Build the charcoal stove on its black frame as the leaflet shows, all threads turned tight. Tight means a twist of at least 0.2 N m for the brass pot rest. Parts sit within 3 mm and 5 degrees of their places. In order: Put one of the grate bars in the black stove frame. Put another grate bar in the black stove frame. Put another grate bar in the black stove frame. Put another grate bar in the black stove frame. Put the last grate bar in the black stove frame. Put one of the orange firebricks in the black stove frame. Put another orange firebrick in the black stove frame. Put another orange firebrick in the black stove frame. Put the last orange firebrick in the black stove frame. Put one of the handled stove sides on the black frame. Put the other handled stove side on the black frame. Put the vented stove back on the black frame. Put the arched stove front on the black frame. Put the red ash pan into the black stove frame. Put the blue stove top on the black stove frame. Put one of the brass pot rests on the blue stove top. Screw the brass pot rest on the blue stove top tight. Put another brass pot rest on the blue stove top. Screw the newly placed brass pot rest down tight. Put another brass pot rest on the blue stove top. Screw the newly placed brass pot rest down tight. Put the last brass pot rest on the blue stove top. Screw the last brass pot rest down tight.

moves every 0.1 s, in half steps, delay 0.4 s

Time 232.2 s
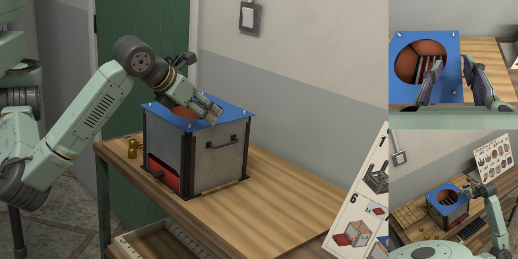C523 R509590497562563546559501419044e414619455

R459502599471486518500e531418512
R457500599471484520500e523400514
R452498595475484520500e513390519
R452498595477484520500e516390529
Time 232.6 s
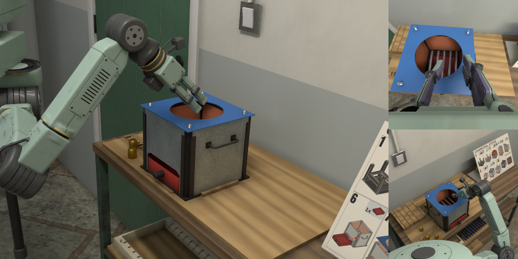C523 R501587507555573541564495423042e415610454

R450500598477484518500e531404540
R454508595479484517500
R458524591479482519500
R464544585479482521500
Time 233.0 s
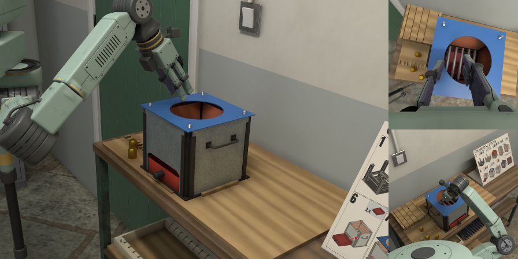C523 R492587528540587529573489432042e420590457

R471566574481484521500
R480580561483484519500
R489592547485484519500
R493598539487486519500
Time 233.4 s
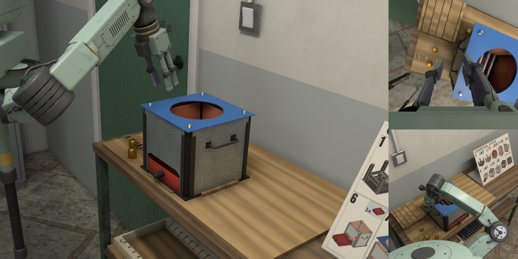C523 R482589548525595518581489443042e428573467

R496594526491490515500
R497584518493492511500
R499564510
R500542504498498502500
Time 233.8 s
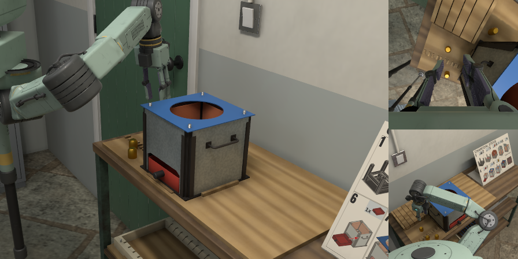C523 R477605562509599506589495455042e440570477

R500520500
hold
hold
hold
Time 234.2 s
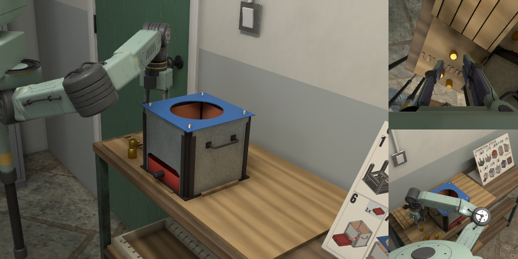C523 R476623566500600500592500460042e447576481

hold
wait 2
R502522500
R502542500
R502554500
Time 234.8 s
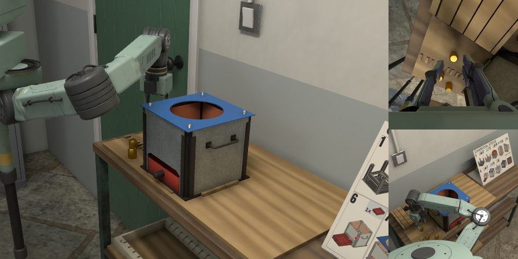C523 R476625566500600500592500460042e448577481

R502554500
R500544500
R500528500
R500514500
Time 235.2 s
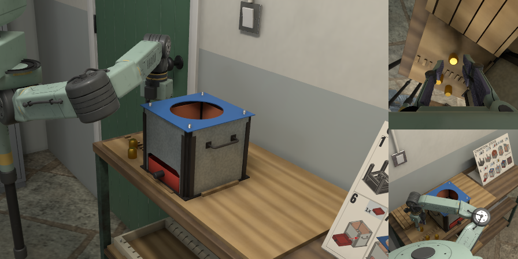C523 R476631566500600500592500460042e448578481

hold
hold
R500500500500500500460
R500500500500500500460
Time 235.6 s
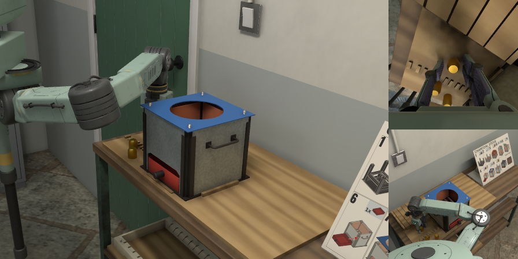C523 R477639566500600500592500460042e449583480

R500500500500500500460
R500500500500498500463
hold
hold
hold
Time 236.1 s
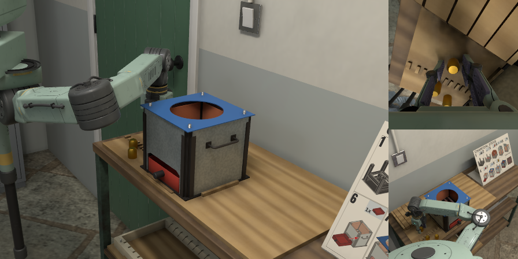C523 R477640566500600500592500460036e449583480

hold
hold
hold
R500472498
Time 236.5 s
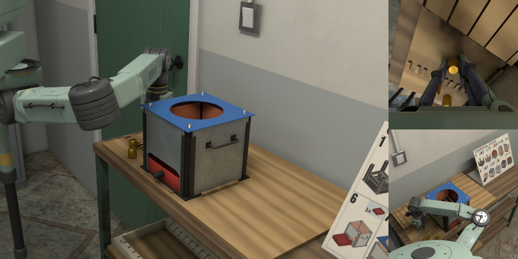C523 R477640566500600500592500461025e449583480

R500442498
R504412498500496500500
R510396495500492500500
R517392491500484498500
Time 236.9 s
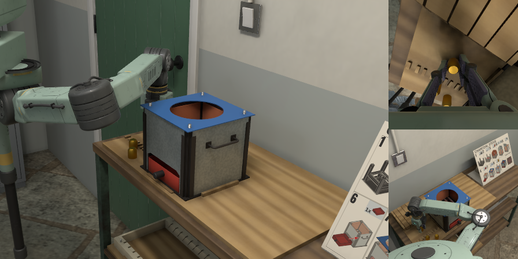C523 R477640566500600500592500461025e449583480

R523392484500476496500
R529396478500472494500
R536402474498470494500
R546406465498468496500
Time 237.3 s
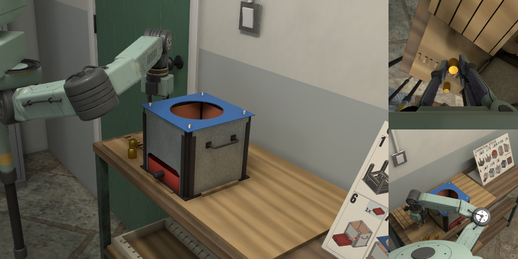C523 R478623565500600500593500463024e447576481

R553414456498466496500
R562436444498468498500e490476505
R570456433498468498500e490482501
R573476425498468496500e496502494
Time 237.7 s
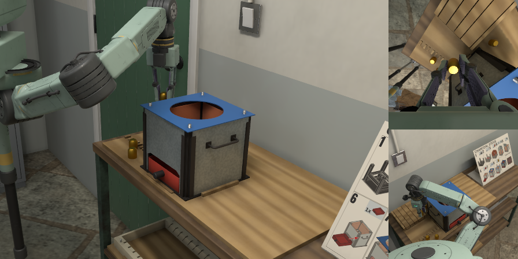C523 R483601561504600501598496482024e446569483

R577496421500468496500e493506490
R577510419500468496500e489500489
R577514417500468496500e497508492
R581510418498468496500
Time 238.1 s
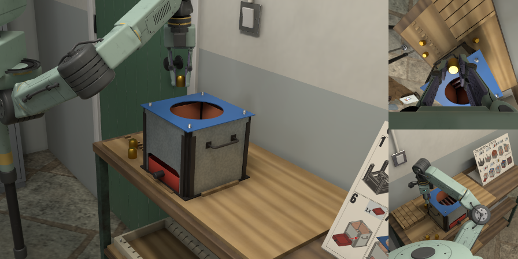C523 R496586550505600501600495506024e445565484

R581504426496468498500
R588490432494468500500
R586480440494470504500
R577480451494474506500e544472591
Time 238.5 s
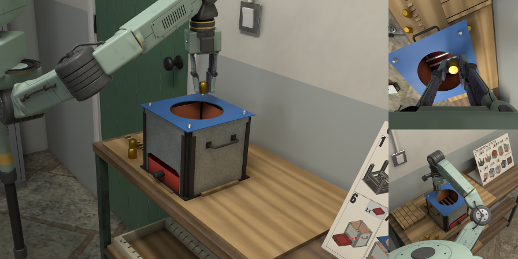C523 R512587533506600503595493529024e444567483

R562488466494480504500e536468592
R537500483494486502500e522482561
R516512497e509500519
R506514500
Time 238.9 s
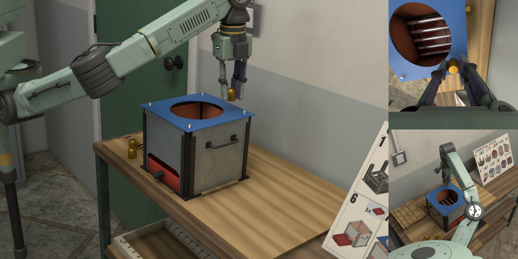C523 R529585518503600503586496550024e452567492

hold
R500500502500498500500
hold
hold
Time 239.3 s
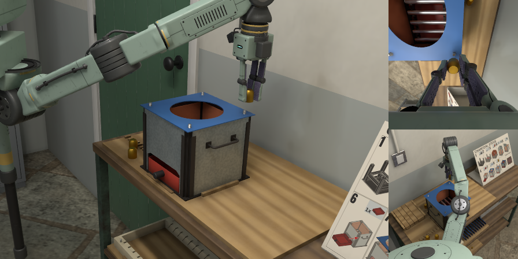C523 R538584514500600500580500559024e457563505

hold
hold
R495510508
R489522517
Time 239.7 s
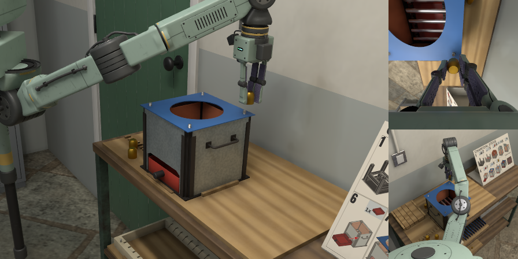C523 R538585514500600500580500560024e457563505

R489526513
R494524506
R498520502
R500518500
hold
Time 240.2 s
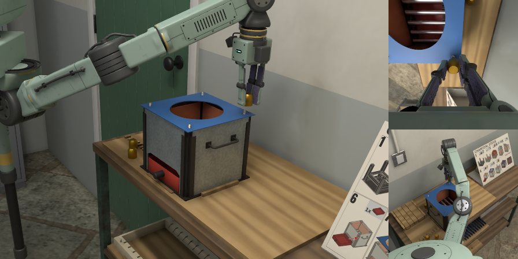C523 R537588516500600500580500560024e456564502

hold
R500504500500546500500
R500504500500590500500
R500504500500608500500
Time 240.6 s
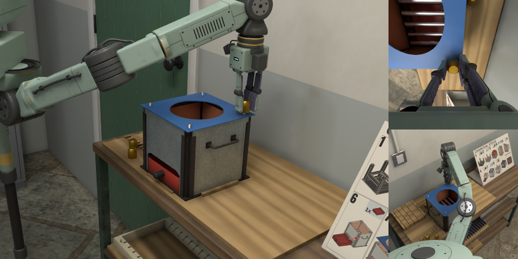C523 R536592516500600500580500560024e455566498

R500504500500608500500
R500504500500612500500
R500504500500612500500
R500504500500612500500
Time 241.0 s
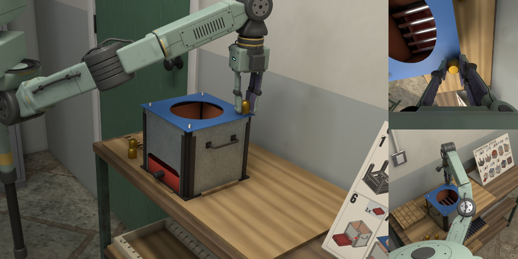C523 R536592516500600500595500532024e455566498

R500504500500610500500
R500504500500612500500
R498504500500612500500
R498504500500612500500
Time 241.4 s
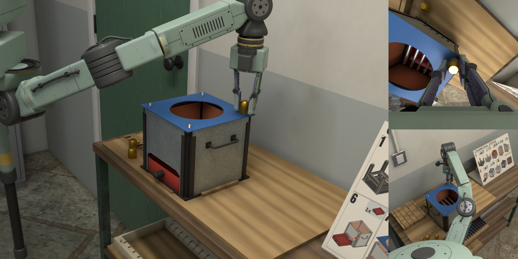C523 R536592517500600500590500456024e454565498

R498504500500612502500
R498504500500608502500
R498504500500610502500
R498504500500610502500
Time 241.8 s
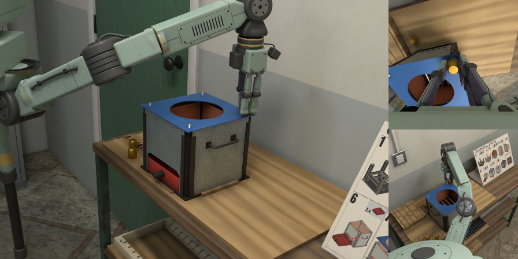C523 R536592517500600501532500405024e454563498

R498504500500610502500
R498504500500612502500
R498504502500610502500
R498504502500610502500
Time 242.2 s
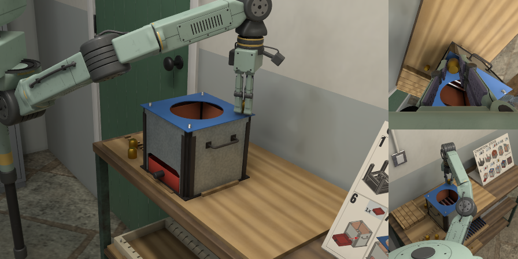C523 R536592516501600500454501411024e453561499

R498504502502610502500
R498504502502612502500e498498500
R498504502500610502500
R498504502500610502500
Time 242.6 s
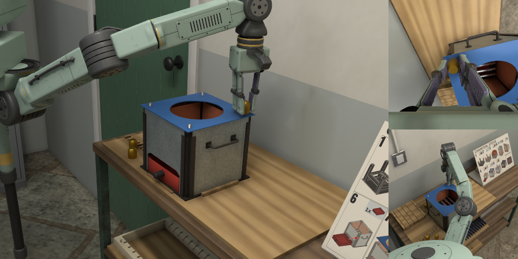C523 R536592516501600500404500470024e452559500

R498504502500602500510
R498504502500564500508
R500502502500526500500
R500498500
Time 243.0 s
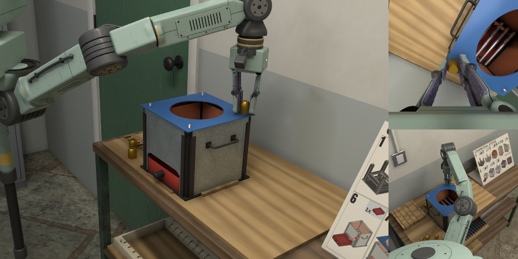C523 R536593516500600500412500548024e451558500

hold
hold
hold
R500500500500456502509
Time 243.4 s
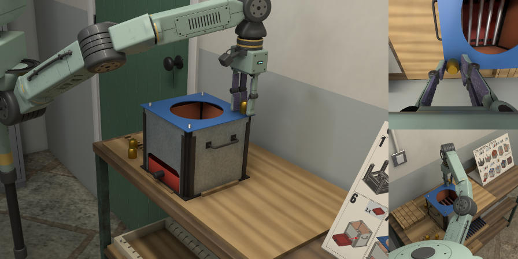C523 R536593517500600499445501583033e450556501

R500500500500412502500
R500502500500392500500
R500502500500390500500
R500500500500388500500
R500500500500390500500
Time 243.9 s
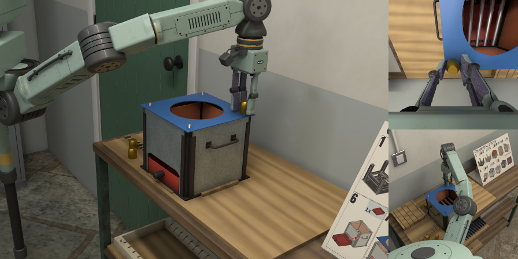C523 R536593516500600500436500577033e451557501

R500500500500390500500
R500500500500390500500
R500500500500390500500
R500502498500390500500
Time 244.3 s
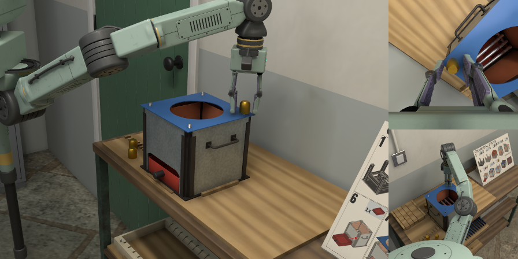C523 R536593517500600500400500508042e452559500

R500500500500388500500
R500500500500392500500
R500500500500390500500
R500500500500390500500
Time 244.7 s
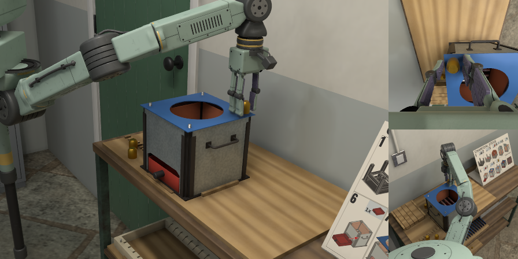C523 R536593517500600500425500434042e453561498

R500500500500390500500
R500500500500390500500
R500500500500390500500
R500500500500390500500
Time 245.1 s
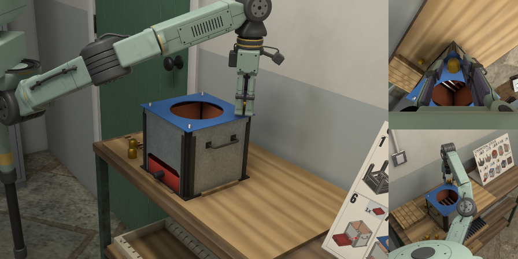C523 R536593516500600500495500400042e453563498

R500500500498390500500
R500502500498390500500
R500500502500388500500
R500500500500390500500
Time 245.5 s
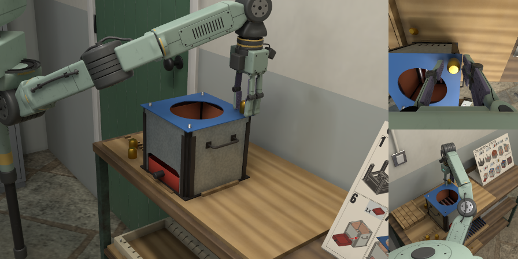C523 R536593516500600500568500427042e454565497

R500500500500390500500
R500500500500388500500
R500500500500390500500
R500500500500390500460
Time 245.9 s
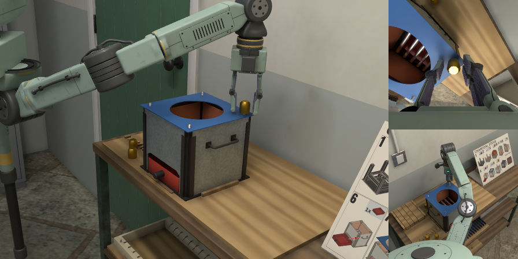C523 R536593517500600500600500498042e455567497

R500500500500388500460
R500500500498396500460
R500500500498434500463
hold
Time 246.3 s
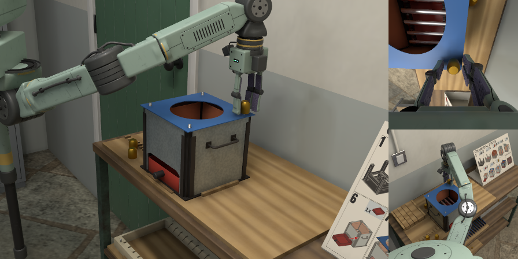C523 R536593516500600500571500570042e455568497

hold
R500500502500500500500
hold
hold
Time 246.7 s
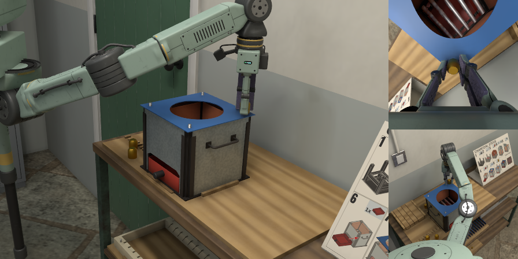C523 R536593516500600500511500599025e456569497

R500500502500544500500
R500500500500588500500
R500500500502610500500
R500500500500610500500
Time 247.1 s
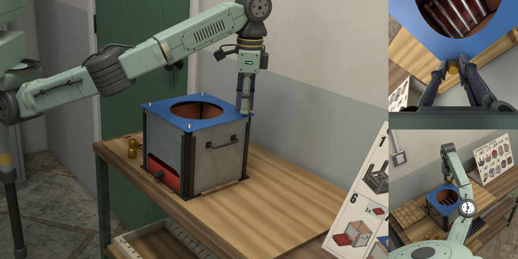C523 R536593516500600500509500600025e456569497

R500500500500612500500
R500500500500610500500
R500500500500610500500
R500500500500610500500
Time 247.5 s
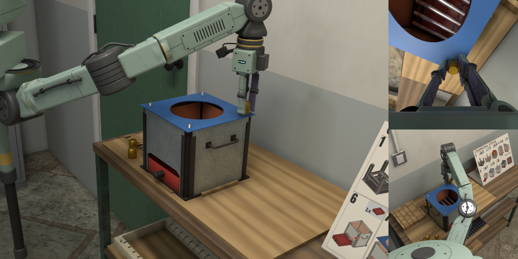C523 R536593516500600500556500583024e456568497

R500500500500608500500
R500500500500608500500
R500500498500610500500
R498500498500608500500
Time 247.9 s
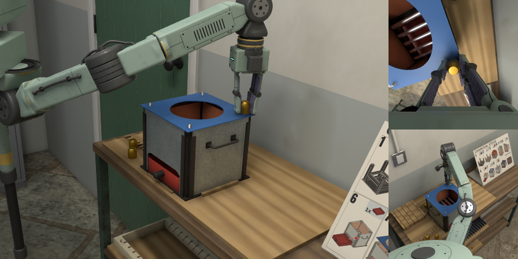C523 R536593517500600500599500517024e455567498

R498500500500610500500
R498500500500610500500
R498500500500610500500
R498500500500612500500
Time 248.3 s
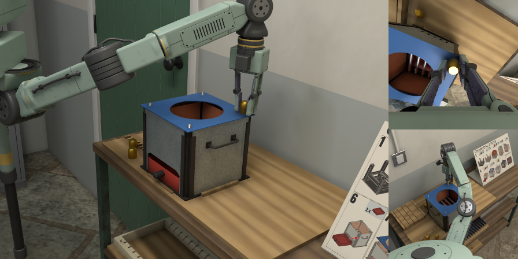C523 R536593517500600500581500442024e455566498

R498500500500608500500
R496500500500608500500
R496500500500608500500
R496500502500610500500
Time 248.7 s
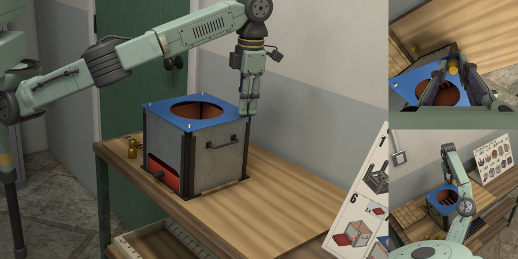C523 R537593516500600500514500401024e454564498

R498500502500608502500
R498500502500610502500
R498500502500608500500
R498500502500608500500
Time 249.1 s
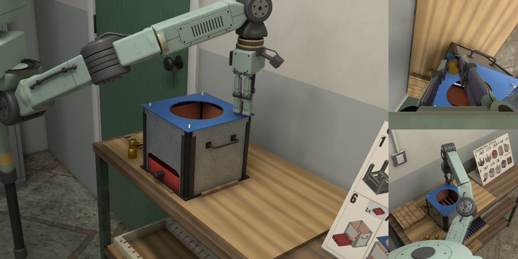C523 R537593516501600500439501421024e453562498

R498500502500608502500
R498500502500610500500
R498500502500610500500
R500500502502602500510
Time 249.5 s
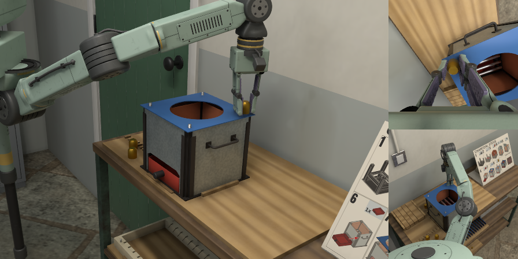C523 R536593516501600500401501488024e452560499

R500500502500566500508
R500500502500526500500
hold
hold
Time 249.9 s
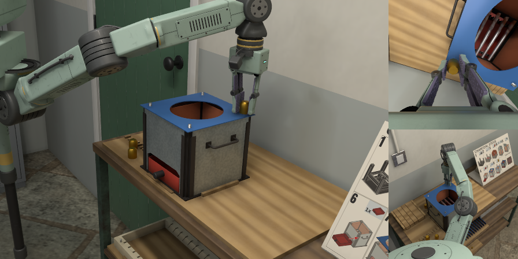C523 R536593516500600500421500562024e451558500

hold
hold
R500500500500456500509
R500500500500412500500
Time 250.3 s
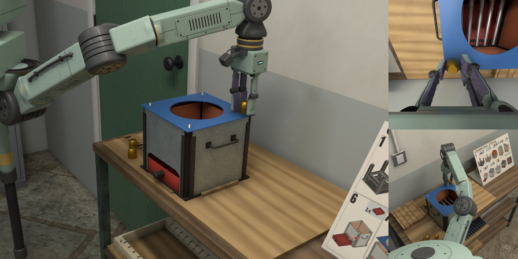C523 R536593517500600500443500582033e451557500

R500500500500390500500
R500500498500390500500
R500500500500388500500
R500502500500390500500
R500502500498390500500
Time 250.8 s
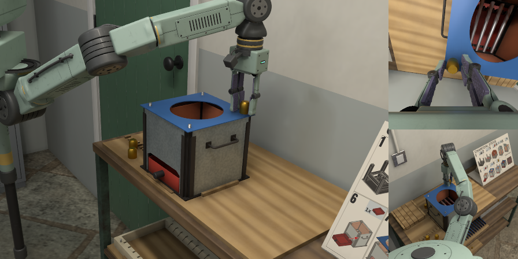C523 R536593517500600500421500561038e451558500

R500500500500390500500
R500500500500390500500
R500500500500390500500
R500500500500390500500
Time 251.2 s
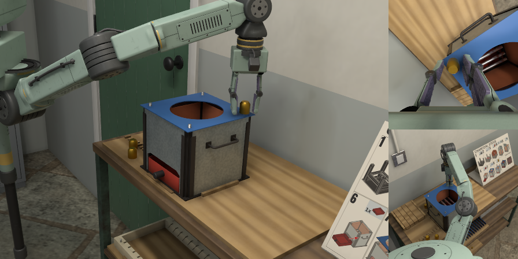C523 R536593517500600500401500485042e452561499

R500500500500390500500
R500500500500390500500
R500500500500392500500
R500500500500390500500
